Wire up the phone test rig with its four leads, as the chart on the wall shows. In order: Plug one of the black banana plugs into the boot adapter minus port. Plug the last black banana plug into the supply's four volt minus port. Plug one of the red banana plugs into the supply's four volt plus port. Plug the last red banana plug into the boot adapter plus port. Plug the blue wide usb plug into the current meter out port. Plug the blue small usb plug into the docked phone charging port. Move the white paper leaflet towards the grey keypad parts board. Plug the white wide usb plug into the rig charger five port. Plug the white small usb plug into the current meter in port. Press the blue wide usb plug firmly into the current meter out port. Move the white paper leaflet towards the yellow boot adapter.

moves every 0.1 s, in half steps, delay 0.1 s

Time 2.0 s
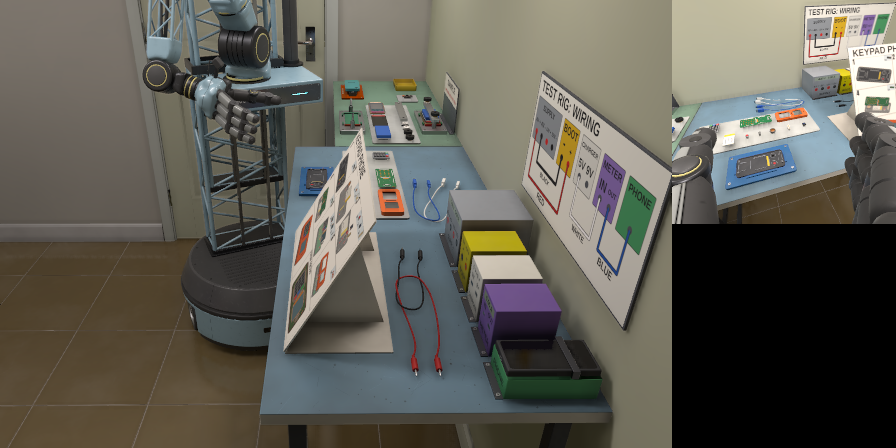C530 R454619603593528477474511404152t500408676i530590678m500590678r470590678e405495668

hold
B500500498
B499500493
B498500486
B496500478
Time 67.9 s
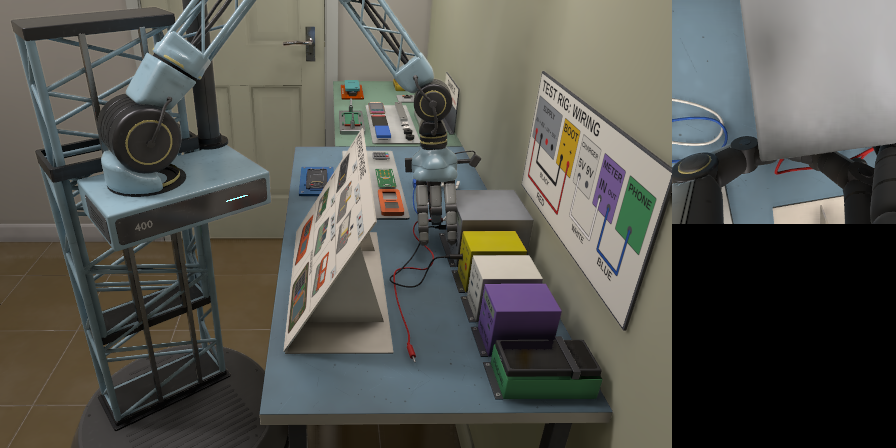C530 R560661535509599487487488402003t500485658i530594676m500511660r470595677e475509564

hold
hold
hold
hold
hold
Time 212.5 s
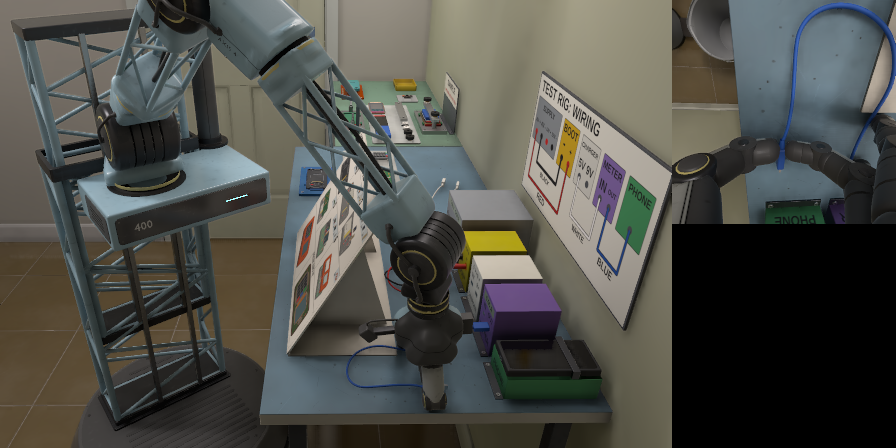C530 R537672414510599509501491600004t500483658i530605671m500511660r470600674e456521444

Ri500513491m500507500r500519487
Ri500513490m500506500r500514489
Ri500511491m500503500
R500500500i500506494
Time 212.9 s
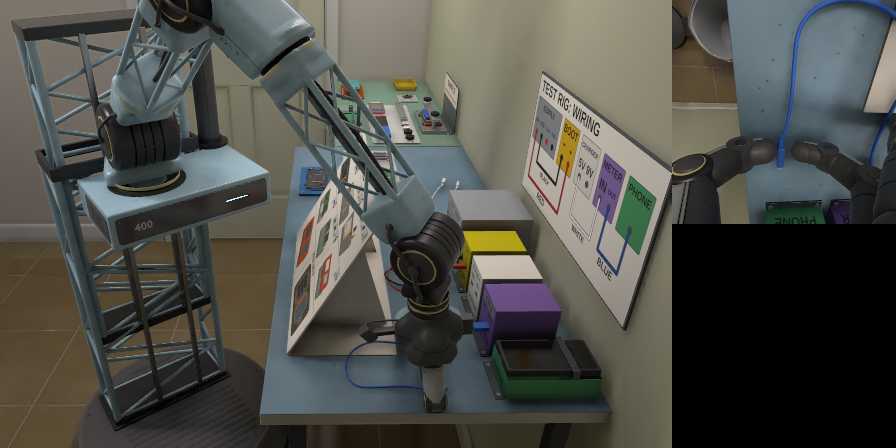C530 R537672415510599507501493600015t500480657i530620661m500518660r470622659e456521445

Ri500503497
Rm500499500
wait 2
R500490500
R500480500t500501500
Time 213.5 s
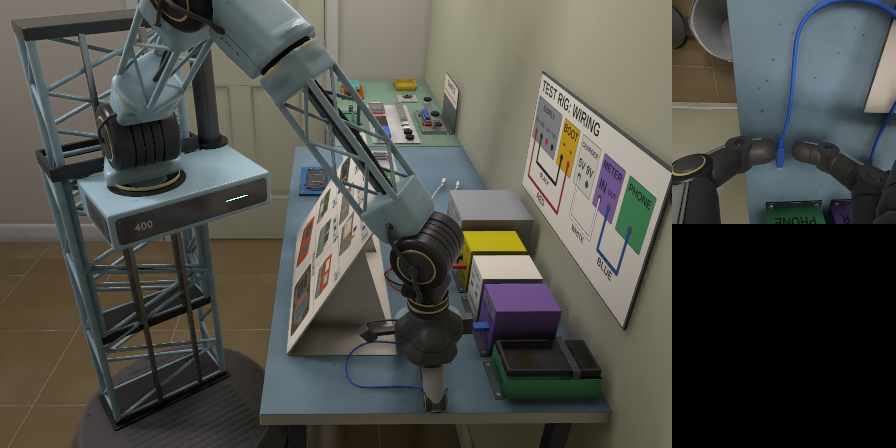C530 R537672415510599507501493600015t500480657i530625657m500518659r470624657e456521445

R500474496502498500500t500500501
R499480490t500502499i500497502m500497499r500498502
R501490476504494498500t500501500i500500501m500499500r500501500
R504498466506490497500m500500501
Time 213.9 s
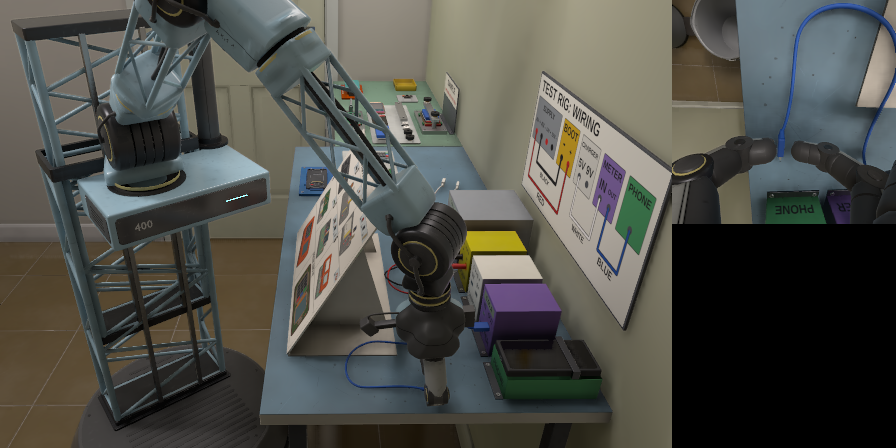C530 R537668414510599508500492600014t500480658i530624657m500517659r470624657e455519445

R505502458506488497500t500502500i500500501m500498500r500499501
R505502462506490497500t500501501i500501500m500500501r500499500
R503500478t500500501m500499500
Rt500502499i500498501m500497499r500499501
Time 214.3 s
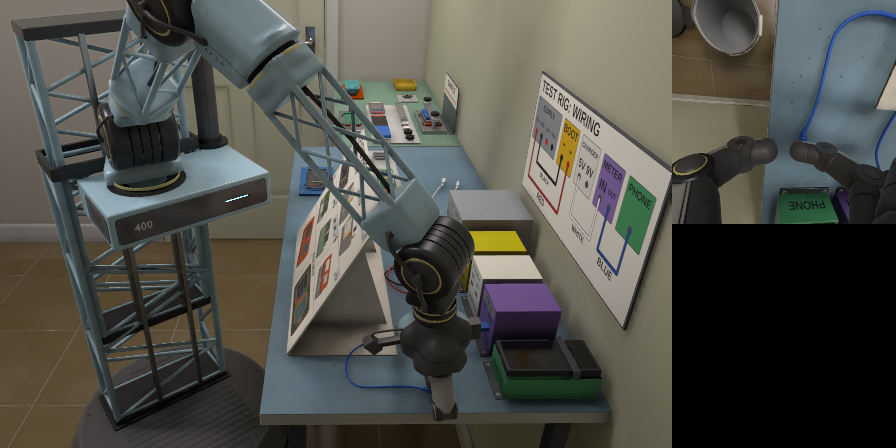C530 R538668407511599513493488599011t500482658i530624657m500516660r470623658e452524438

Rt500501500i500500499m500499500r500501499
Rt500501499i500502498m500498499r500501500
Rt500503499i500502498m500496499r500496503
R498508502500498500500t500501500i500505496m500499500r500501500
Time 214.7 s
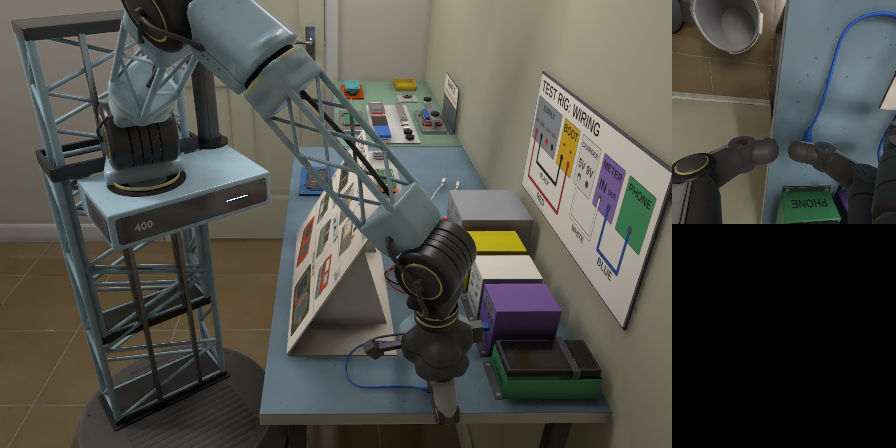C530 R538668406512598513492488599009t500482658i530620661m500514659r470624657e451525437

R500518504t500502499i500503497m500497499r500498502
R499522510t500500501i500505496m500502501r500503498
R498514518i500505496
R497504524
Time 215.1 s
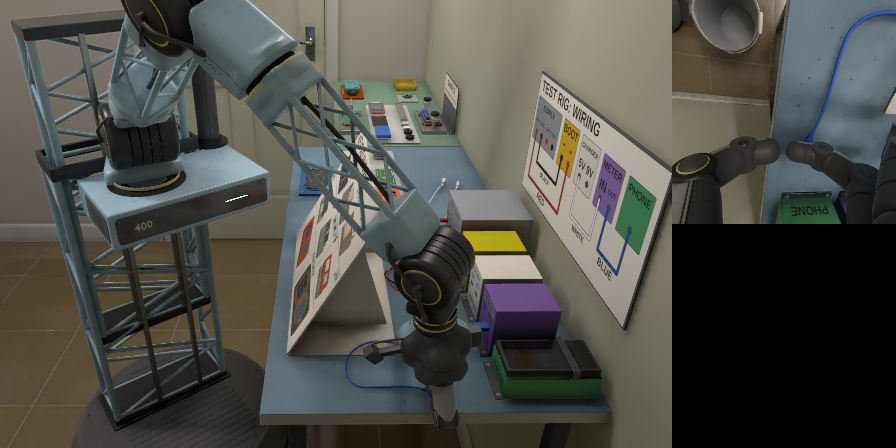C530 R538671407511598514491487599005t500484657i530620661m500512659r470624658e452526437

R497504526i500503497m500503502
R499506524m500503503
R497506526m500505504
R497508524m500507505
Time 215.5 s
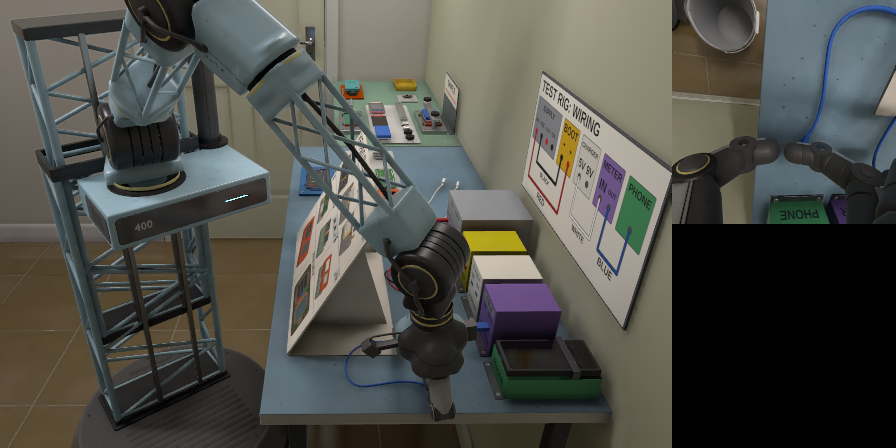C530 R538671411512598513491488599002t500484658i530625657m500509656r470624658e452525438

R496510520m500509506
R498504514m500504503
R498504516
R500504516m500505504
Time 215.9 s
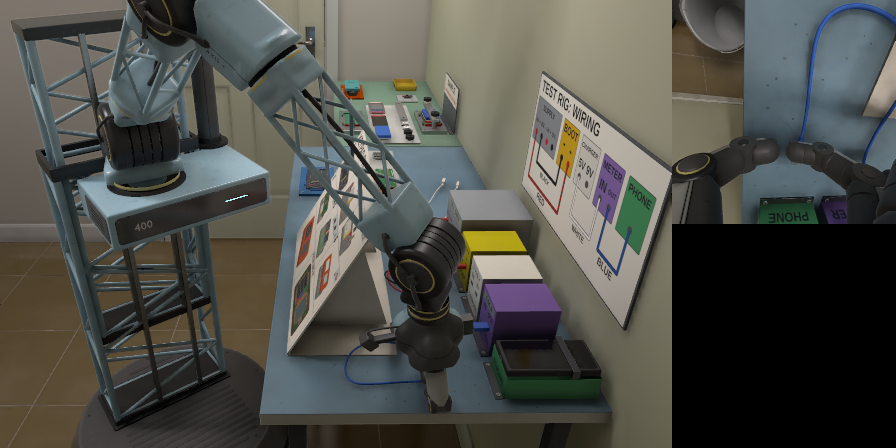C530 R537671415512598513491487599005t500483658i530625657m500512658r470624658e452524439

R500504516
R500504516m500507505
R500504516
R498504514m500508506
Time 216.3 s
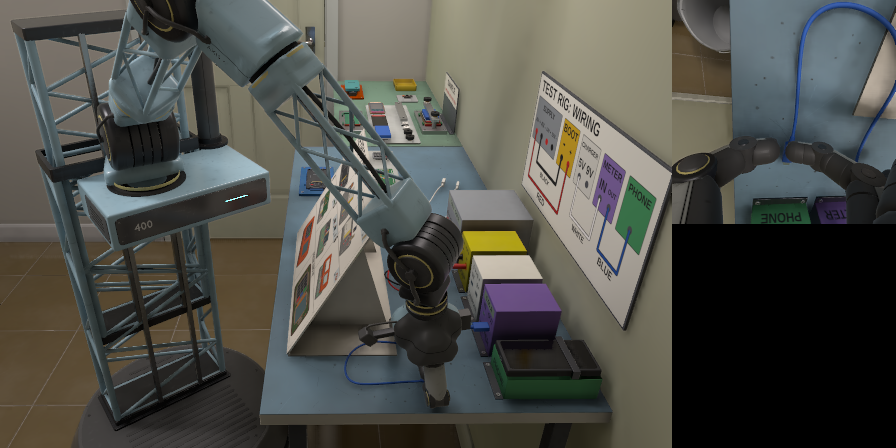C530 R537671417512598513491488599005t500483658i530625657m500512658r470624658e452522441

Rm500508506
Rm500508506
Rm500508506
hold
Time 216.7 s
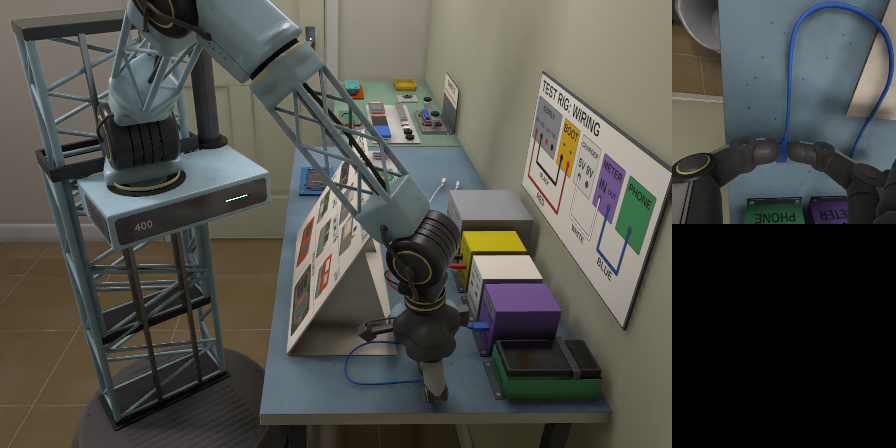C530 R537671419512598513491488599007t500483658i530625657m500513659r470624658e452522441

Rm500508506
hold
Rm500498498
Rm500496498
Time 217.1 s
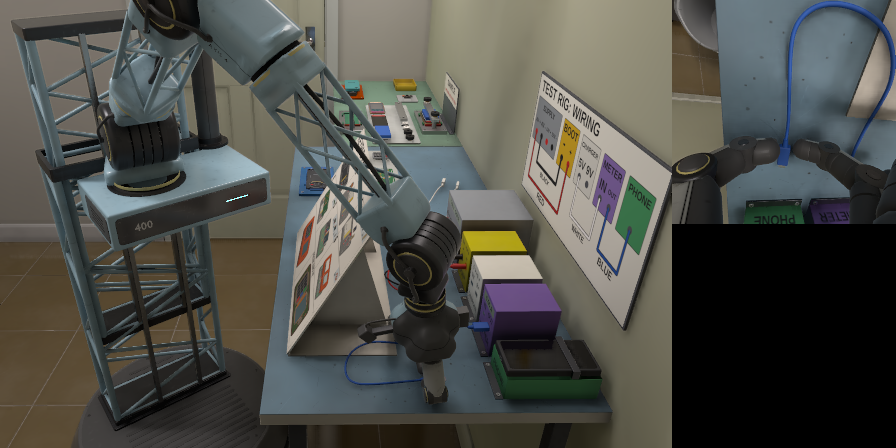C530 R537672419511598514491487599013t500483658i530625657m500520664r470624658e453522441

Rt500499500m500496497
Rt500498500
R502500502t500497500m500499498
R504502502496498502500
